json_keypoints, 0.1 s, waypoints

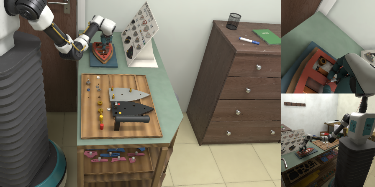R 562 -311 29, -4 -2 -100, 92 40 -4, 5, tips 17 32 107, 18 60 108, 6 44 65, -10 42 58, -22 41 52. Base. Camera -1000 -847 979, 78 13 -61, 26 -96 13
{"arm": {"points": [566.7, -308.4, 149.4, 550.8, -315.9, 30.0, 573.7, -306.0, 28.9], "thumb": [17.4, 31.9, 106.9], "index": [18.1, 59.6, 107.9], "middle": [6.5, 44.2, 64.7], "ring": [-9.9, 42.1, 57.6], "little": [-22.0, 40.7, 52.4]}, "base": [0.0, 0.0, 0.000]}

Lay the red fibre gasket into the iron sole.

{"arm": {"points": [565.7, -307.7, 149.3, 548.3, -317.1, 30.0, 575.8, -305.4, 28.8], "thumb": [17.6, 27.9, 107.9], "index": [18.2, 63.6, 107.9], "middle": [6.4, 44.1, 64.8], "ring": [-10.0, 42.1, 57.6], "little": [-21.7, 40.7, 52.6]}, "base": [0.2, 0.0, 0.001]}
